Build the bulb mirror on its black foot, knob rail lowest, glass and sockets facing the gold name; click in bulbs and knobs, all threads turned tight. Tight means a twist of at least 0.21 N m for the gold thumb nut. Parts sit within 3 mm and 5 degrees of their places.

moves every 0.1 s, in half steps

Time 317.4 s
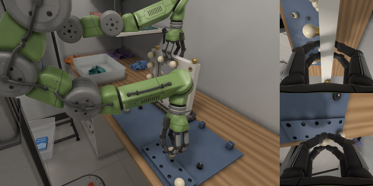C529 R533618364502596474552476418000t522497644i518509646m482505645r482489647e460560354 L545566466502600501583497556026t518523644i518480644m482481644r482523645e471523450

R508480592498492442500i500498499r500503499
R510482588507492442500t497496502m500502501
R511482587514490442500i500499500m500502501
R512482585522488444500i500501500r500502499
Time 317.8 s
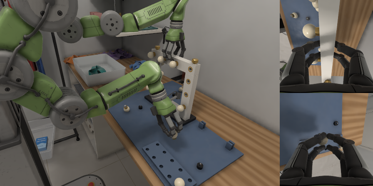C529 R537613384545587478542458420000t522493645i518508646m482507646r482489647e450566349 L545566466502600501583497556026t518523644i518480644m482481644r482523645e471523450

R511484582531486449500
R510486579535484453500m500501500
R511486578541482456500t497498501
R512486576545480461500
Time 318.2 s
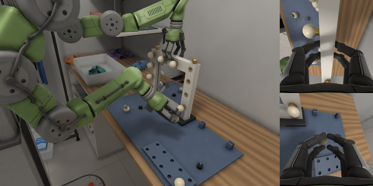C529 R540609401574568504537465414000t522493646i518509646m482508646r482489647e443570341 L545566466502600501583497556026t518523644i518480644m482481644r482523645e471523450

R512488573546476466500
R511488570548474472500
R513488567549474477500
R514490565550472480500
